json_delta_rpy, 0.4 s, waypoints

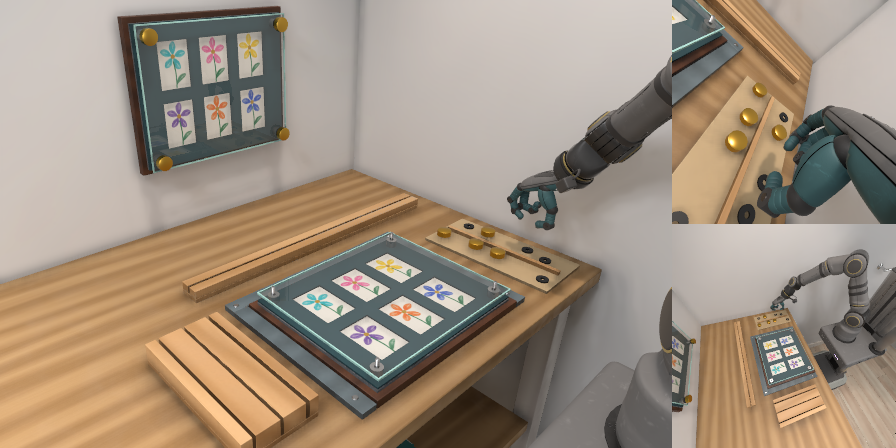R 413 -304 75, 0 0 -100, 98 -20 0, 17, tips 14 19 90, 14 60 91, 5 37 62. Base. Camera 17 546 511, 64 -62 -45, -68 -73 2

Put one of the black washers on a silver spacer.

{"arm": {"position": {"x": 0.1, "y": 0.2, "z": 0.1}, "rotation": {"roll": -0.2, "pitch": -0.1, "yaw": 0.0}, "thumb": {"thumb_x": 0.0, "thumb_y": -0.2, "thumb_z": 0.1}, "index": {"index_x": -0.2, "index_y": -0.6, "index_z": 0.0}}, "base": {"forward": 5.7, "left": -39.5, "turn_left": 0.0}}
